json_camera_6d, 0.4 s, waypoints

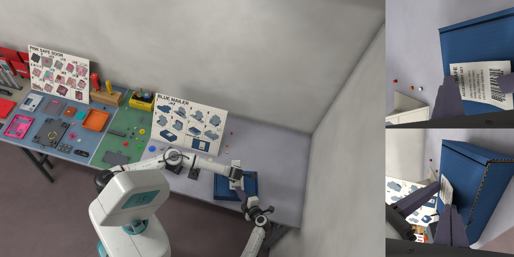R 239 322 1698, -32 -45 83, -5 89 46, 0. L 241 240 1759, 16 12 98, -3 99 -11, 0. Base. Camera 1696, 2 -54 -84
{"right": {"position": [0.239, 0.322, 1.698], "rotation": [0.945, -0.110, 0.308, -0.047, 0.886, 0.462], "gripper": 0.000}, "left": {"position": [0.241, 0.240, 1.759], "rotation": [0.986, 0.013, -0.166, -0.032, 0.993, -0.114], "gripper": 0.000}, "base": [0.000, 0.000, 0.000]}

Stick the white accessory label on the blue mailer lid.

{"right": {"position": [0.239, 0.322, 1.698], "rotation": [0.945, -0.110, 0.308, -0.047, 0.886, 0.461], "gripper": 0.000}, "left": {"position": [0.242, 0.242, 1.763], "rotation": [0.985, 0.010, -0.174, -0.030, 0.993, -0.113], "gripper": 0.000}, "base": [0.000, 0.000, 0.000]}
